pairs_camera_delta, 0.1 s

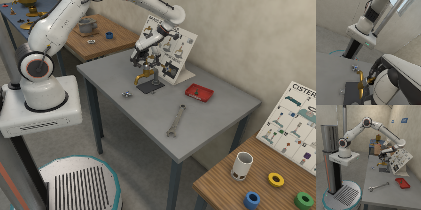R -65 -197 1209, -7 79 61, -98 5 -18, 28, tips 23 31 155, 23 99 157, 9 61 101, -14 57 89, -31 56 80. Base. Camera 1570, 4 -78 -62

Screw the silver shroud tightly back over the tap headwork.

position x=-1 y=+1 z=-1 rotation rx=+0.7 ry=-16.4 rz=-13.0 grip=-2 thumb thumb_x=+0 thumb_y=+2 thumb_z=-1 index index_x=+0 index_y=+0 index_z=+0 middle middle_x=+0 middle_y=+1 middle_z=+3 ring ring_x=+0 ring_y=+0 ring_z=+4 little little_x=+0 little_y=+0 little_z=+2 | base forward=+0 left=+0 turn_left=+0.0
